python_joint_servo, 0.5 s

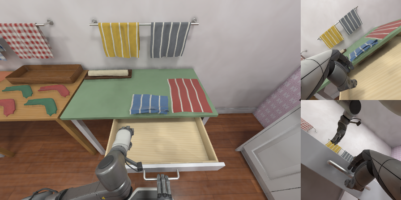R joints -5 23 -90 81 -107 -99 122, 241 -51 723, 92 0 -39, 39 0 92, 32, tips 15 26 134, 25 75 136, 6 75 135, -12 75 131. L joints 6 31 -70 140 -40 -93 66, 396 104 868, 36 0 -93, -93 1 -36, 32, tips 15 -27 134, 25 -75 136, 6 -75 135, -11 -76 132. Torso joints 727. Base. Head 0 46. Camera 133 0 1427, 70 0 -72, 0 -100 0
right.servo_j([-0.090, 0.409, -1.568, 1.407, -1.873, -1.726, 2.129])
right.gripper.move(0.032)
right.move_thumb(0.015, 0.026, 0.134)
right.move_index(0.025, 0.075, 0.136)
right.move_middle(0.006, 0.075, 0.135)
right.move_ring(-0.012, 0.075, 0.131)
left.servo_j([0.112, 0.536, -1.216, 2.439, -0.694, -1.621, 1.157])
left.gripper.move(0.032)
left.move_thumb(0.015, -0.027, 0.134)
left.move_index(0.025, -0.075, 0.136)
left.move_middle(0.006, -0.075, 0.135)
left.move_ring(-0.011, -0.076, 0.132)
torso.move(0.727)
base.move(0.000, 0.000, 0.000)
head.move(0.000, 0.799)

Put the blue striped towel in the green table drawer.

right.servo_j([-0.271, 0.419, -1.352, 1.463, -2.060, -1.557, 2.177])
right.move_thumb(0.014, 0.026, 0.134)
right.move_index(0.025, 0.076, 0.136)
right.move_middle(0.007, 0.074, 0.136)
left.servo_j([0.133, 0.540, -1.193, 2.444, -0.643, -1.623, 1.145])
left.gripper.move(0.035)
left.move_thumb(0.015, -0.026, 0.134)
left.move_index(0.025, -0.076, 0.136)
left.move_middle(0.006, -0.076, 0.135)
left.move_ring(-0.011, -0.077, 0.132)
torso.move(0.728)
